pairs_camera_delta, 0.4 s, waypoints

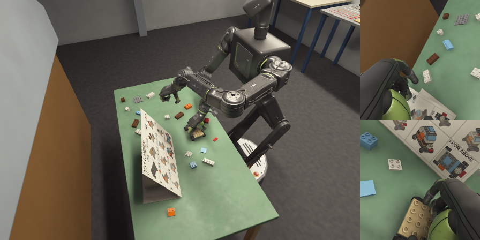R 108 86 1339, 15 79 59, -90 36 -25, 37, tips 16 10 111, 16 79 110, 6 45 63, -10 43 56, -22 41 51. L -56 -102 1209, 5 71 70, 94 20 -28, 40, tips 15 -9 115, 15 -85 117, 7 -44 74, -10 -40 66, -21 -39 60. Base. Camera 1773, -5 -72 -69

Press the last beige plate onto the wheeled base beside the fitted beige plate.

R: position x=+0 y=-1 z=+4 rotation rx=+0.3 ry=-0.1 rz=+0.9 grip=-16 thumb thumb_x=+0 thumb_y=+19 thumb_z=-2 index index_x=+1 index_y=-14 index_z=-1 middle middle_x=+0 middle_y=+0 middle_z=+0 ring ring_x=+0 ring_y=+0 ring_z=+0 little little_x=+0 little_y=+0 little_z=+0 | L: position x=-2 y=+2 z=+0 rotation rx=+0.1 ry=+0.0 rz=-0.1 grip=+1 thumb thumb_x=+0 thumb_y=+0 thumb_z=+0 index index_x=+0 index_y=+0 index_z=+0 middle middle_x=+0 middle_y=+0 middle_z=-1 ring ring_x=+0 ring_y=+0 ring_z=+0 little little_x=-1 little_y=+0 little_z=-1 | base forward=+0 left=+0 turn_left=+0.0
